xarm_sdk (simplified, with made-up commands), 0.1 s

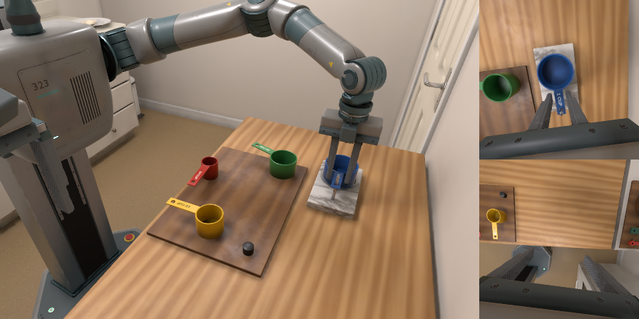R 467 -332 255, 0 0 -100, 0 -100 0, 128. L 759 243 77, 0 0 -100, 99 10 0, 34. Camera 841 -433 568, -39 72 -58, 88 48 1
right.set_servo_cartesian([467.1, -332.0, 255.2, -179.9, -0.1, 0.0])
right.set_gripper_position(850)
left.set_servo_cartesian([759.4, 242.6, 76.8, 179.8, -0.3, 95.8])
left.set_gripper_position(225)

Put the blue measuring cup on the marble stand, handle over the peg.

right.set_servo_cartesian([467.2, -331.9, 255.2, -179.9, -0.1, 0.0])
left.set_servo_cartesian([759.2, 243.1, 77.0, 179.9, -0.3, 95.9])
